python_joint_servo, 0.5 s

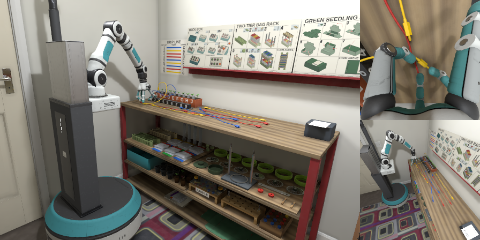R joints -18 26 110 -9 42 -89, 559 138 815, 7 -10 -99, -40 91 -12, 40, tips 0 -28 132, 112 -36 130, 16 23 133, -16 22 133, -113 -37 129. Torso joints 563. Base. Camera -622 -1312 1173, 71 65 -27, 68 -74 2
arm.servo_j([-0.305, 0.457, 1.915, -0.163, 0.730, -1.559])
arm.gripper.move(0.040)
arm.move_thumb(0.000, -0.028, 0.132)
arm.move_index(0.112, -0.036, 0.130)
arm.move_middle(0.016, 0.023, 0.133)
arm.move_ring(-0.016, 0.022, 0.133)
arm.move_little(-0.113, -0.037, 0.129)
torso.move(0.563)
base.move(0.000, 0.000, 0.000)

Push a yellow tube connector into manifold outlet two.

arm.servo_j([-0.304, 0.478, 1.912, -0.160, 0.715, -1.549])
arm.move_index(0.114, -0.037, 0.128)
arm.move_middle(0.017, 0.023, 0.133)
